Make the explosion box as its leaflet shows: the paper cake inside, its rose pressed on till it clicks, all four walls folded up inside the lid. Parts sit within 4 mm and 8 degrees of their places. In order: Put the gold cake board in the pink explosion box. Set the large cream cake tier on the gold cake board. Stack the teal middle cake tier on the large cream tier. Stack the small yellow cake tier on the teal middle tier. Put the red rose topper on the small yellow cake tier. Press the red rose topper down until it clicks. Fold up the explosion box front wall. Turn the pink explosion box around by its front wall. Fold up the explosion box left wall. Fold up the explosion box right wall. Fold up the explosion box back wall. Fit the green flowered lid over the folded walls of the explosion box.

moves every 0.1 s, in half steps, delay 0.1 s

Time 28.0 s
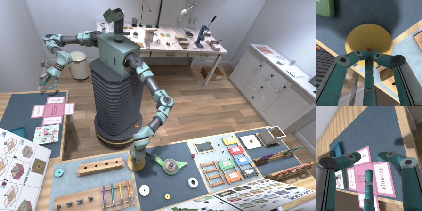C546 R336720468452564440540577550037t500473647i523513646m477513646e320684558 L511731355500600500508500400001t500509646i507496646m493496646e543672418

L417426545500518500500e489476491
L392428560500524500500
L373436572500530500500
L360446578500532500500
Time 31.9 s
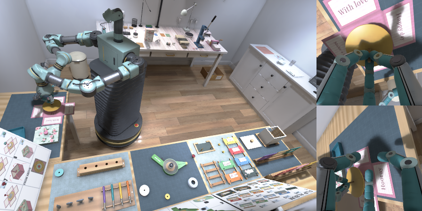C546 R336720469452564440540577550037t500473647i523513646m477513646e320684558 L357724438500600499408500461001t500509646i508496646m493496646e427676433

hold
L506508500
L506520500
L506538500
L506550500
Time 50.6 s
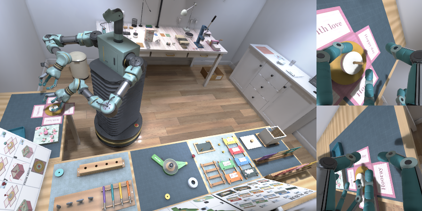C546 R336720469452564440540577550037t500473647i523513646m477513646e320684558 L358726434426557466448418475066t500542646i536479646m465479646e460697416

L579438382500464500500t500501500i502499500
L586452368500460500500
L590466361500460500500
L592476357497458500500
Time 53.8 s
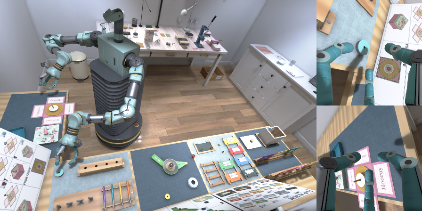C546 R336720468452564440540577550037t500473647i523513646m477513646e320684558 L411732340483557420488418444067t500541646i536479646m464479647e488691407

L490528450
L491530451t500498500i498501500m502501500
L492526459t500497500i496502500m505503499
L495524467t500498500i498501500m502501500
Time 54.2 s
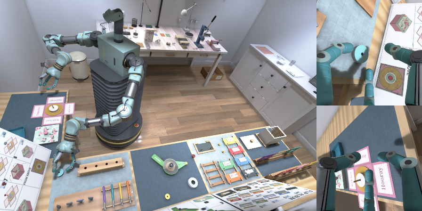C546 R336720468452564440540577550037t500473647i523513646m477513646e320684558 L409737332483557420489418444063t500540646i535480646m466480646e483692408

L497518476500500500500t500497500i496502500m504502500
L499512484t500500501i500500501m499500500
L500506492t500501500
L500502497t500501500i501499500m498499500
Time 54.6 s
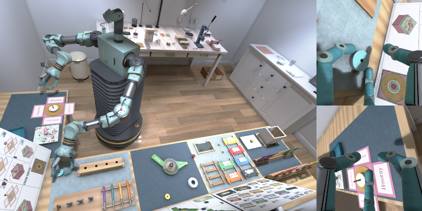C546 R336720468452564440540577550037t500473647i523513646m477513646e320684558 L408739329483557420489418444060t500538647i533481647m468481646e481693408

hold
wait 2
Lt500496500i496502500m503502500
Lt500495500m504502500
Lt500495500i496502500m504502500
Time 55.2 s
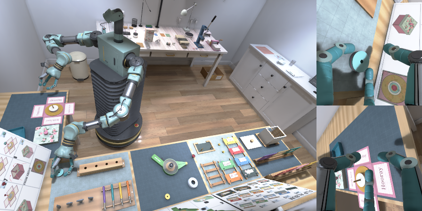C546 R336720468452564440540577550037t500473647i523513646m477513646e320684558 L408740329483557420489418444060t500538647i533481647m467481646e480693408

Lt500495500i496502500m504502500
Lt500495500i496502500m504502500
Lt500499500i499501500m501501500
Lt500497499i495503499m504503499
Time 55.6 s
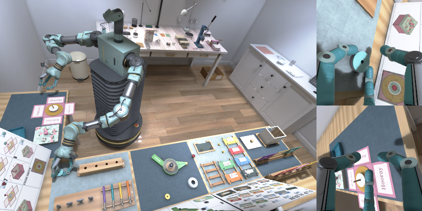C546 R336720468452564440540577550037t500473647i523513646m477513646e320684558 L408740329483557420489418444047t500530647i528484647m472484646e480693408

Lt500494498i491505497m508505497
L503498503t500492497i489506496m511506496
Lt500494498
Lt500505502i500497501m501498501
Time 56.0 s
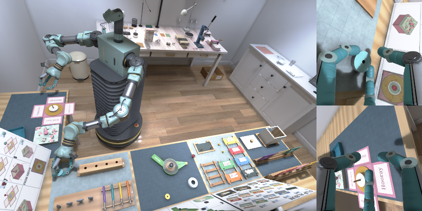C546 R336720468452564440540577550037t500473647i523513646m477513646e320684558 L408740329483557420489418444038t500524644i526488646m473488645e480693408

L501500504m501496502
Li499496501
L501500504500502500500m502498501
L501498504m503499500
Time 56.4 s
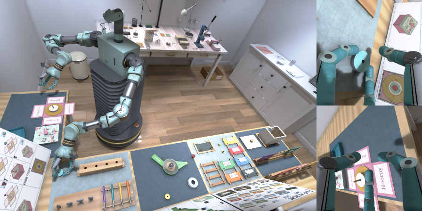C546 R336720468452564440540577550037t500473647i523513646m477513646e320684558 L408740329483557420489418444045t500530646i527485647m473485647e480693409

L503496503500504500500
L503490503
L501478504500504500500i497499500m503499499
L500462508500504500500
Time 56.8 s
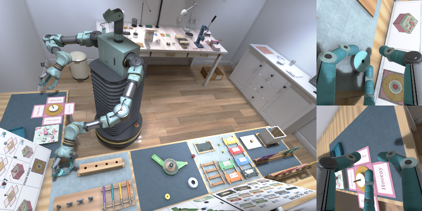C546 R336720468452564440540577550037t500473647i523513646m477513646e320684558 L408740329482557420488418444045t500530647i527485647m473484648e481693408

L492444524500508500500m503500499
L482430543500512500500i496501499m503501499
L468424572500518500500m504501499
L457426598500524500500m504502499
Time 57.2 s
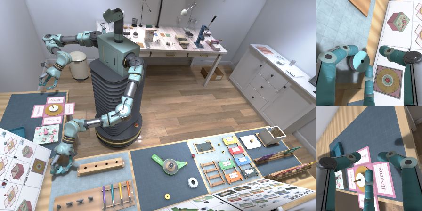C546 R336720468452564440540577550037t500473647i523513646m477513646e320684558 L406732333478557421485418445046t500530647i527484647m473484647e485689407

L446434619500530500500i496502499
L438444634500534500500i495502498
L435454643500536500500m504502498
L433462647500536500500
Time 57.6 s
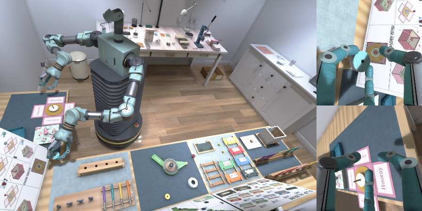C546 R336720468452564440540577550037t500473647i523513646m477513646e320684558 L399723348468557424478418447045t500530647i527484647m473485647e487687406

L432468648500538500500i495501499
L430472649500538500500m505501499
L430474649500538500500
L430478649500538500500m505500499
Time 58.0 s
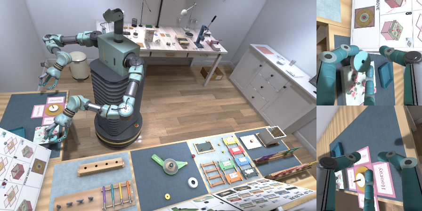C546 R336720468452564440540577550037t500473647i523513646m477513646e320684558 L386718374452557433467418454044t500530647i526485647m473486646e484687406

L430480649500538500500
L430480649500538500500m506500499
L430482649500538500500
L430484649500538500500i494501498
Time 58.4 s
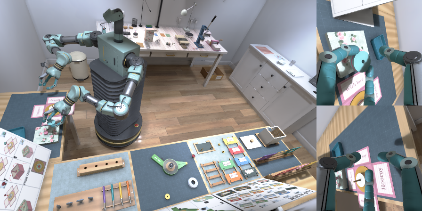C546 R336720468452564440540577550037t500473647i523513646m477513646e320684558 L375715398439557444458418462044t500530647i527485647m474485647e475688408

L430490649501538501500
L432494648501536501500
L438500637500534500500i494501499
L444506620500530500500
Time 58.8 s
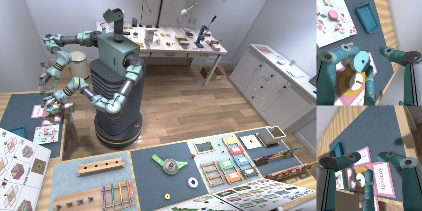C546 R336720469452564440540577550037t500473647i523513646m477513646e320684558 L364714421429557458452418470044t500530647i526485646m473485647e464689411

L459510591500524500500m507501499
L473512565500518500500
L485508538m507501498
hold
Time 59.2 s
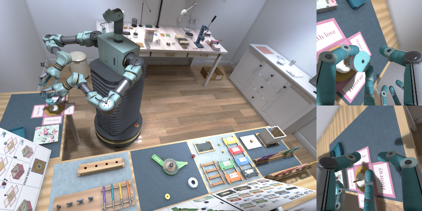C546 R336720469452564440540577550037t500473647i523513646m477513646e320684558 L357715435425557466448418477044t500530647i526485647m474485647e458690414

L500498508
Li493501498m507501498
hold
hold
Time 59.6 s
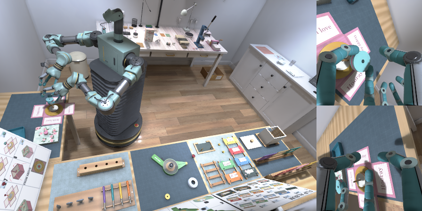C546 R336720469452564440540577550037t500473647i523513646m477513646e320684558 L356716437424557468448418478044t500530647i527485647m474485647e457690415

hold
hold
L504496499i492501498
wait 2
L504498499
Li492501497
hold
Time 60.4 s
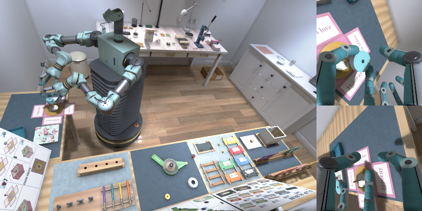C546 R336720469452564440540577550037t500473647i523513646m477513646e320684558 L356716437424557468448418478044t500530647i526485647m474485647e457690415

hold
Li492501498
L501508501m508501498
L501520501
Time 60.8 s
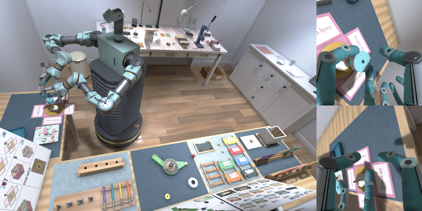C546 R336720469452564440540577550037t500473647i523513646m477513646e320684558 L356716437424557468448418478044t500530647i526485646m474485647e457690415

L501538501
L501552501
L501554501
L501548501i491501498
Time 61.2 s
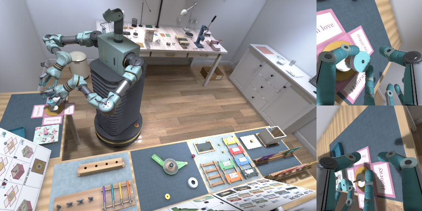C546 R336720469452564440540577550037t500473647i523513646m477513646e320684558 L356723437424557468448418478044t500530647i526485646m474485647e458695416

L501536501
L503532503
L501532501
L503538500
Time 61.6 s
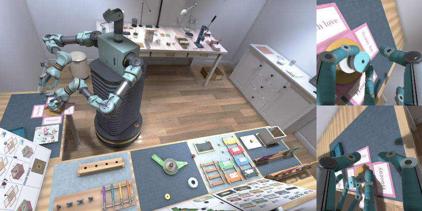C546 R336720469452564440540577550037t500473647i523513646m477513646e320684558 L356729437424557468448418478044t500530647i526485646m474485647e459699417

L501536499m509502498
L501530499t500504500i495498499m505499498
L500518500t500508500i500496499m500497498
Li501495499m499496498
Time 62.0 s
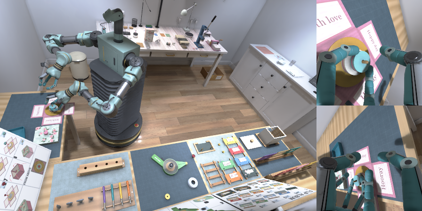C546 R336720469452564440540577550037t500473647i523513646m477513646e320684558 L356734437424557468448418478046t500532647i526484647m473484646e459701418

Li502496499m498497499
Li502497500m498497500
Li503498501m497499501
Li503498501m496500501
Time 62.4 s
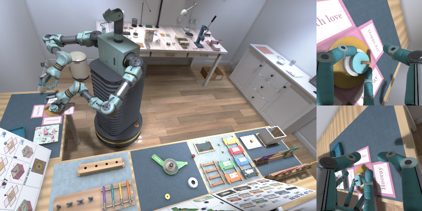C546 R336720469452564440540577550037t500473647i523513646m477513646e320684558 L355735437424557468448418478054t500538647i528481645m471481645e459702418

Li504498501m496500501
Li504498501m497500501
L501496499i504498501
Li502500500
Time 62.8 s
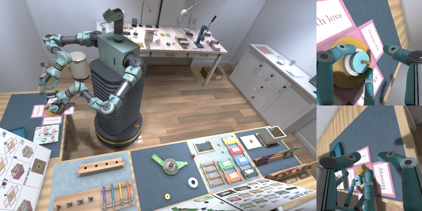C546 R336720469452564440540577550037t500473647i523513646m477513646e320684558 L355735437424557468448418478059t500538647i532480647m467481646e459702418

Li501501500
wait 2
L504488502
L508476503
L515454505
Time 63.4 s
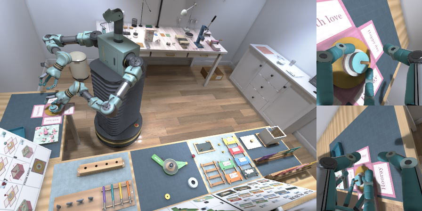C546 R336720469452564440540577550037t500473647i523513646m477513646e320684558 L355734437424557468448418478060t500538647i533481647m467481647e459702418

L525432507t500496500i496502500m504502500
L545412511503498497500t500497499i496502499m504502499
L567400512503496494500t500494499i492505498m508505498
L597414515503494492500t500499500i499501500m501501500
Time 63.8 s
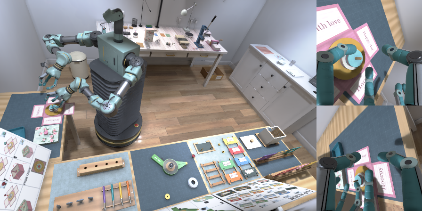C546 R336720469452564440540577550037t500473647i523513646m477513646e320684558 L359724438425557468447418477053t500535646i530482646m470483646e460697416

L618436517503494492500t500497499i496502499m504502499
L627472518503494492500t500501501i502499501m499499501
L621500517503494492500m499499501
L598518513503494492500t500501501i502499501
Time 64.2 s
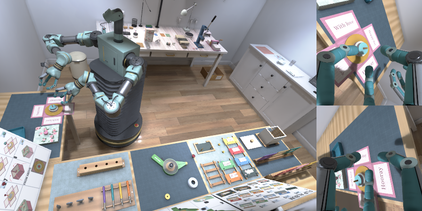C546 R336720469452564440540577550037t500473647i523513646m477513646e320684558 L376715440428561467445421474048t500533646i528484646m473484646e466690411

L572526511
L542520508
hold
hold
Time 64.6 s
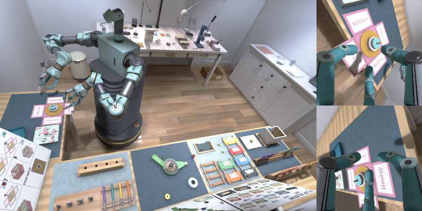C546 R336720469452564440540577550037t500473647i523513646m477513646e320684558 L387719441431564466443423472050t500533647i529483647m472483647e473691409

hold
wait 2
L503496500 B500504504
B499512512
B498521521
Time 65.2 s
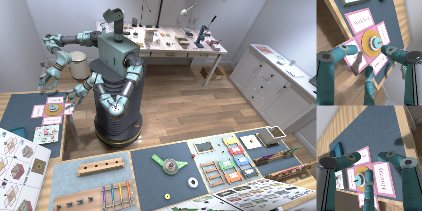C546 R336720467453564439540577550037t500473647i523513646m477513646e321684555 L389719441431564465443423471050t500533647i529483647m472483647e477692408

B496530529
B495538536
B494545544
B494551551
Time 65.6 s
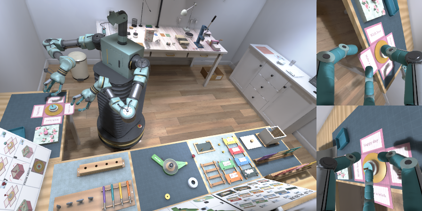C546 R356720449458564435535577554037t500473647i523513646m477513646e333684533 L410719428435564459446423466050t500533647i529483647m472483647e504692403

B492557556
B491562561
B490566565
B490569569
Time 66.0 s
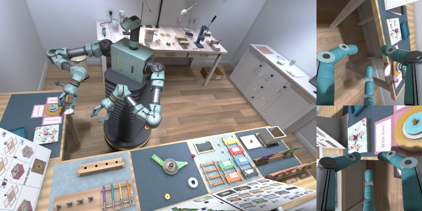C546 R387720425468564430527577558037t500473647i523513646m477513646e350684508 L444720411441564450451423459050t500533647i529483647m472483647e536692401

B489571570
B489572571
B489572571
B490570570
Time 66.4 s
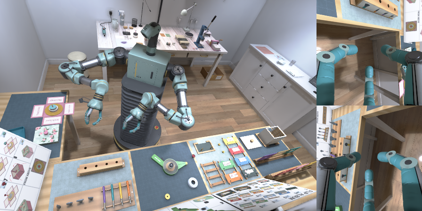C546 R445720396485564425513577563037t500473647i523513646m477513646e395684465 L504719396454564438462423449050t500533647i529483647m472483647e601692409

B490567567
B491564563
B491560559
B493554553
